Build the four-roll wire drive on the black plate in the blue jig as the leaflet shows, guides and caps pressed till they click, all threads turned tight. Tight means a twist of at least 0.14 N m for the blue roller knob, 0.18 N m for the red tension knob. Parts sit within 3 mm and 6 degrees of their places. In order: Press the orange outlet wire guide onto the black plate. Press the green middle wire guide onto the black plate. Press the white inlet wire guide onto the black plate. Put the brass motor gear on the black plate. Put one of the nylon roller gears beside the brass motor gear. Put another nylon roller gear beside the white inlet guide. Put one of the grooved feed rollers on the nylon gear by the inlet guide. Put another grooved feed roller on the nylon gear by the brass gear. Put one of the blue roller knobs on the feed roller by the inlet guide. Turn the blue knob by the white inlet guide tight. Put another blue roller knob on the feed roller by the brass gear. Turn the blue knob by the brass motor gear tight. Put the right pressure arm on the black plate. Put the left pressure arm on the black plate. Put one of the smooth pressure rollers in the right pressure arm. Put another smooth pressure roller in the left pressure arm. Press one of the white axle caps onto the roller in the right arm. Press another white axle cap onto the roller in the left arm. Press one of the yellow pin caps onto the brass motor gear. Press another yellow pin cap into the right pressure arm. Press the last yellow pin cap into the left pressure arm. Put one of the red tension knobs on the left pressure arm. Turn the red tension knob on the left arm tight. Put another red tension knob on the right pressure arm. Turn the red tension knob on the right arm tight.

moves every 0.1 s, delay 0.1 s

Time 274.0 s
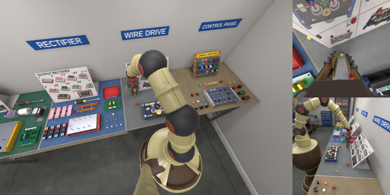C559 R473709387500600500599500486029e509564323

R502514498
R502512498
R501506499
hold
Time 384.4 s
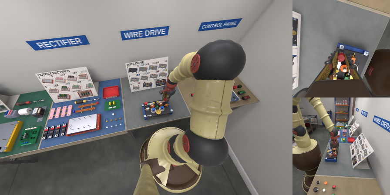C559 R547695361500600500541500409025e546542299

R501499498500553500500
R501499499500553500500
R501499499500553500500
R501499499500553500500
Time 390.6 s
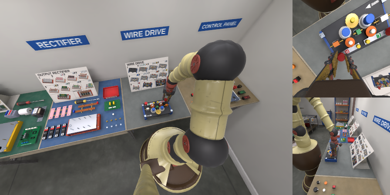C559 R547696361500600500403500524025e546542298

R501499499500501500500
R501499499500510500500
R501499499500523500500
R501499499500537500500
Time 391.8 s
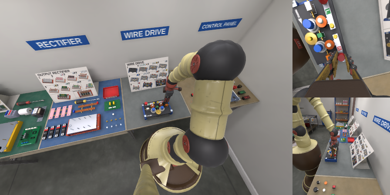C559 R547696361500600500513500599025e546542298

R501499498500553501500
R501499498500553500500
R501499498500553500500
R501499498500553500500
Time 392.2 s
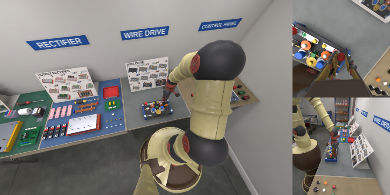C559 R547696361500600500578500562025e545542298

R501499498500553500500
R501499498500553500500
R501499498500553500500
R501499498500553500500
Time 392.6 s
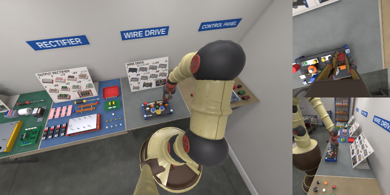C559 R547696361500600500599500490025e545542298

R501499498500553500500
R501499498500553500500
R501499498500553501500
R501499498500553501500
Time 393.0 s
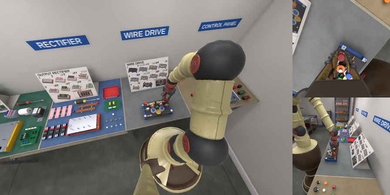C559 R547696361500600500564500423025e545542299

R501499498500553500500
R501499499500553500500
R501499499500553500500
R501499499500553500500
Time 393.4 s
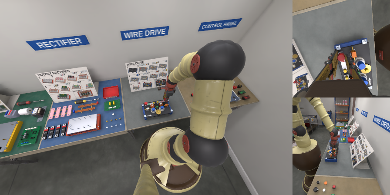C559 R547696361500600500492500400025e546542299

R501499499500553500500
R501499499500553500500
R501499499500552500500
R501499499500546500500
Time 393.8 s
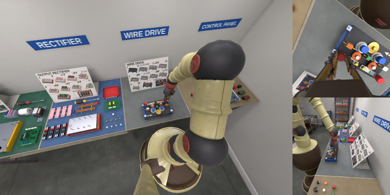C559 R547696361500600500425500434025e546542299

R501499499500537500500
R501499499500522500500
R501499499500509500500
hold
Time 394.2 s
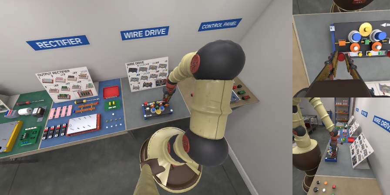C559 R547696361500600500402500481025e546542299

hold
R501499499500500500510
R501499499500500500509
hold
hold
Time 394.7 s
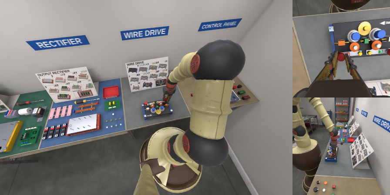C559 R547696361500600500401500483026e546542299

hold
hold
R500498499501499500500
R501498499501489500500
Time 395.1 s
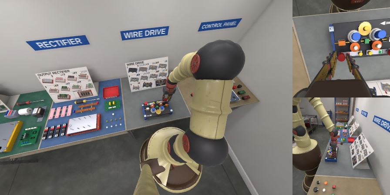C559 R547696361500600500401500483034e545542299

R501498499500476500500
R500499499500463500500
R500499499500454500500
R500499499500449500500
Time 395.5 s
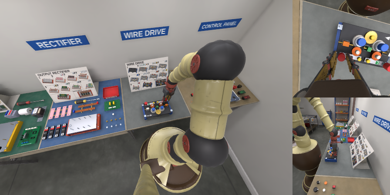C559 R547696361500600500416500446034e545542299

R501498499500447500500
R501498499500447500500
R501498499500447500500
R500499499500447500500
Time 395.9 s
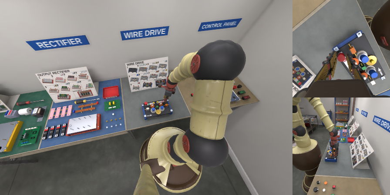C559 R547696361500600500477500403034e545542299

R500499499500447500500
R500499499500447500500
R501498499500447500500
R501498499500447500500
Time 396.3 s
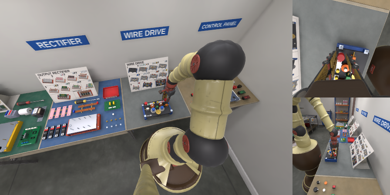C559 R547696361500600500552500414034e545542299

R500499499500447500500
R500499499500447500500
R500499499500447500500
R501498500501447500500
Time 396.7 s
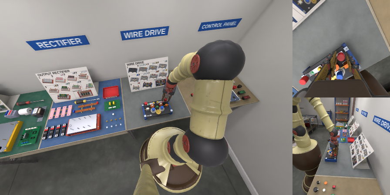C559 R547696361500600500597500475034e545542299

R501498499501447500500
R501499499500448500500
R500499499500448500500
R500499500500447500500
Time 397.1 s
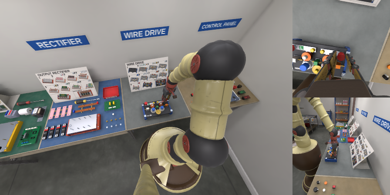C559 R547696361500600500587500549034e545542299

R500498499500447499500
R500498499500447499500
R500498499500447500500
R501499499500447500500
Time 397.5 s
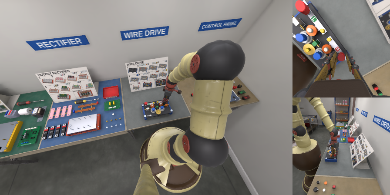C559 R547696361501600500528500596034e545542299

R501499499500447500500
R500499499500447500500
R500499499500447500500
R501499499500447500500
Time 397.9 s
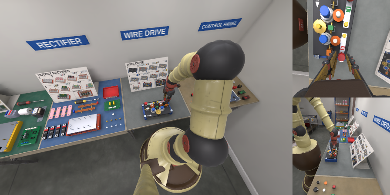C559 R547696361501600500453500588034e545542299

R501498499500448500500
R500498499500454500500
R500498499500463501500
R500499499500478501500
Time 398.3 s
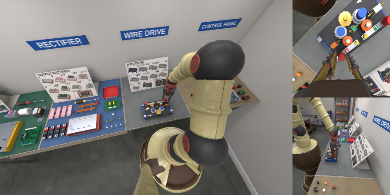C559 R547696361501600500407501536034e545542299

R501499499501491500500
hold
hold
R500498499500501500484
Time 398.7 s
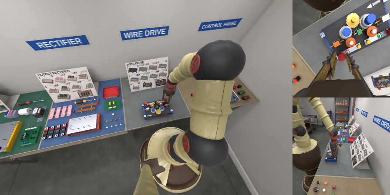C559 R547696361500600501403500523034e545542299

hold
hold
hold
hold
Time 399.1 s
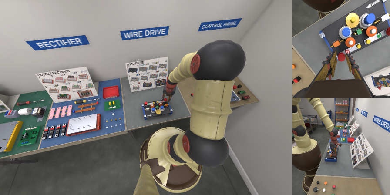C559 R547696361500600501403500524032e545542299

hold
hold
hold
R501499499500501500492
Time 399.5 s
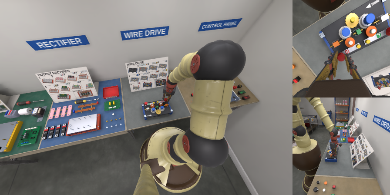C559 R547696361500600501403500524025e546542299

R501499499500510500500
R501499499500522500500
R501499499500536500500
R502499499500546500500
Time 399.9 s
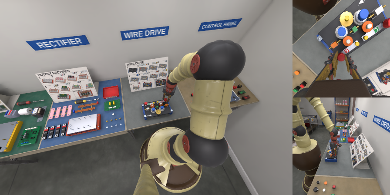C559 R547696361500600501410500544025e545542299

R502499499500551500500
R502499498500552501500
R502499498500552501500
R501499498500552500500
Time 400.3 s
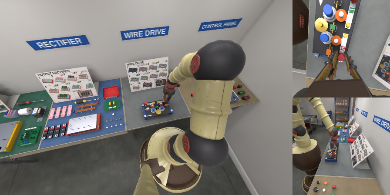C559 R547696361500600501463500593025e546542298

R501499498500552500500
R501499498500552500500
R501499498500552501500
R501499498500552501500
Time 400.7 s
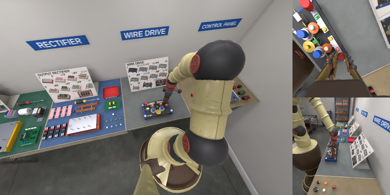C559 R547696361501600500537499593025e545542298

R501499498500552500500
R501499498500552500500
R501499498500552500500
R501499498500552501500
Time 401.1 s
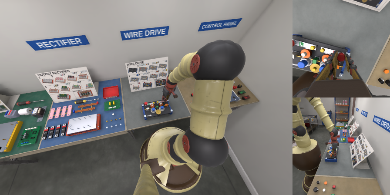C559 R547696361501600501591499542025e545542299

R501499498500552501500
R501499498500552501500
R501499498500552501500
R501499498500552501500
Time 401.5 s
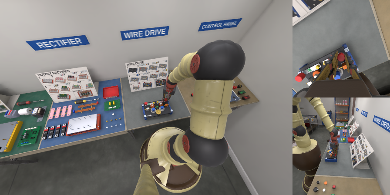C559 R547696361501600500595500468025e545542299

R501499498500552501500
R501499498500551501500
R501499498500545501500
R501499499500537501500
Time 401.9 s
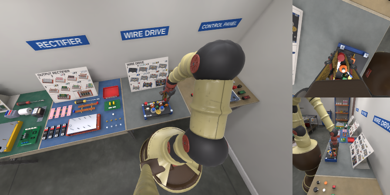C559 R547696361500600500549500413025e546542299

R501499499500524500500
hold
hold
hold
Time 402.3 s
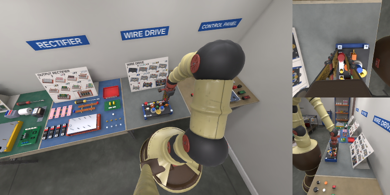C559 R547696361500600500524500403025e545542299

R501499499500501500515
hold
hold
hold
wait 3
